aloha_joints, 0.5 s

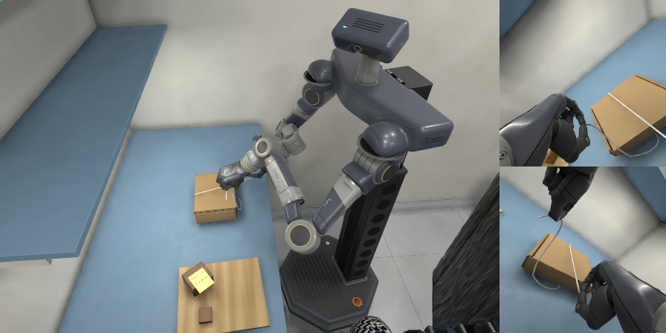R joints 54 29 -114 128 -27 -108 75, 376 -125 109, 24 -9 -97, 90 -34 26, 0, tips 18 39 107, 19 51 108, 7 45 63, -10 43 56, -22 42 51. L joints 16 60 -75 106 20 -91 61, 488 -20 178, 16 -2 -99, -97 20 -16, 0, tips 18 -40 107, 20 -51 108, 6 -45 63, -11 -43 56, -22 -42 51. Torso joints 635. Base. Camera 576 809 1026, -15 -73 -67, -97 23 -3
[0.277, 1.045, -1.309, 1.854, 0.357, -1.588, 1.065, 0.00, 0.018, -0.040, 0.107, 0.020, -0.051, 0.108, 0.006, -0.045, 0.063, -0.011, -0.043, 0.056, -0.022, -0.042, 0.051, 0.943, 0.503, -1.986, 2.241, -0.472, -1.886, 1.300, 0.00, 0.018, 0.039, 0.107, 0.019, 0.051, 0.108, 0.007, 0.045, 0.063, -0.010, 0.043, 0.056, -0.022, 0.042, 0.051, 0.635, 0.000, 0.000, 0.000]

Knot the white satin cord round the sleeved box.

[-0.093, 1.198, -1.163, 1.353, 0.518, -1.458, 0.947, 0.00, 0.019, -0.052, 0.099, 0.021, -0.040, 0.101, 0.006, -0.045, 0.063, -0.011, -0.044, 0.055, -0.021, -0.041, 0.051, 0.944, 0.504, -1.988, 2.245, -0.472, -1.888, 1.300, 0.00, 0.019, 0.052, 0.099, 0.022, 0.040, 0.100, 0.006, 0.044, 0.063, -0.010, 0.043, 0.056, -0.021, 0.041, 0.051, 0.634, 0.000, 0.000, 0.000]
